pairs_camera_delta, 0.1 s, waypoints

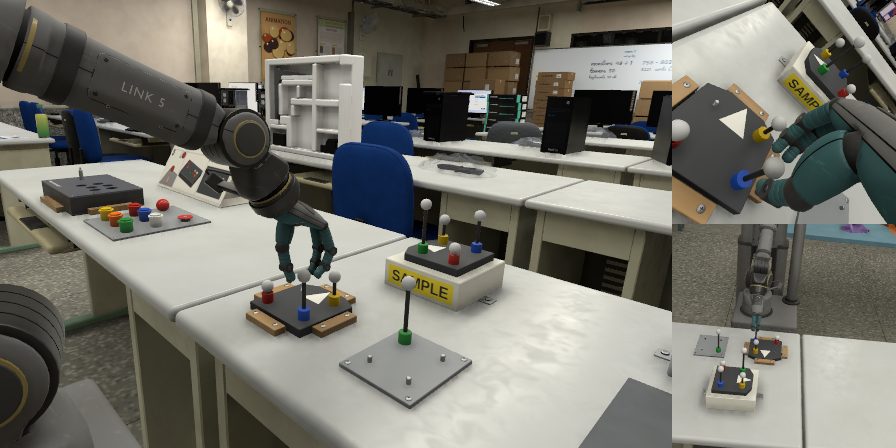R -46 66 637, -3 96 27, 77 -15 62, 27, tips 12 19 104, 18 58 105, 3 59 105. Base. Camera 326, 2 -96 -28

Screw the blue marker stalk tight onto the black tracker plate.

position x=+2 y=+0 z=-1 rotation rx=+1.6 ry=-51.9 rz=-15.1 grip=+1 thumb thumb_x=+0 thumb_y=-1 thumb_z=+0 index index_x=+0 index_y=-1 index_z=+0 middle middle_x=+0 middle_y=+1 middle_z=+0 | base forward=+0 left=+0 turn_left=+0.0
